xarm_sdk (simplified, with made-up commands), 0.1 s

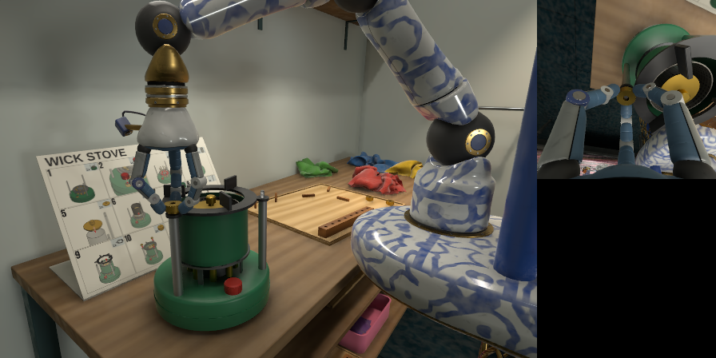R 376 424 224, 0 1 -100, -24 -97 -1, 23, tips 0 -20 146, 16 10 146, -18 10 146. Base. Camera -51 717 394, 60 -76 -25, -78 -63 1
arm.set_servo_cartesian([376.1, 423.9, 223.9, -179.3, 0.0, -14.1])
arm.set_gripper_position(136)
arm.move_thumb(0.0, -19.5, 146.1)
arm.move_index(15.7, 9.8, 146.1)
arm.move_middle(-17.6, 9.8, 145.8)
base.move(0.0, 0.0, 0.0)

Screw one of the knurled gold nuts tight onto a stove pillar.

arm.set_servo_cartesian([374.7, 424.8, 222.6, -179.4, 0.0, 4.9])
arm.set_gripper_position(149)
arm.move_thumb(0.0, -20.3, 146.1)
arm.move_index(15.9, 10.3, 145.9)
arm.move_middle(-18.2, 10.2, 145.6)
base.move(0.1, 0.0, 0.0)
